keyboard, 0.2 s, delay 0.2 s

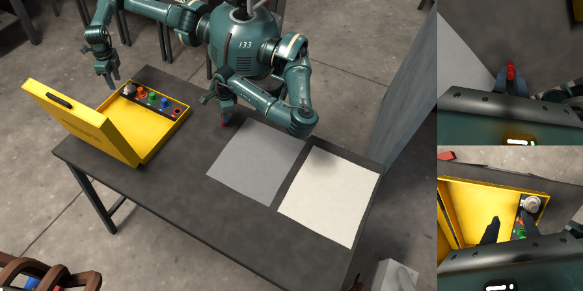R -400 923 1000, 8 100 -4, 15 3 99, 46. L 24 996 882, 1 100 0, -25 1 97, 16. Base. Camera 1046, 0 80 60, 100 0 0

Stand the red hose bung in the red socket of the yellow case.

L> a10 r39 w3 x15
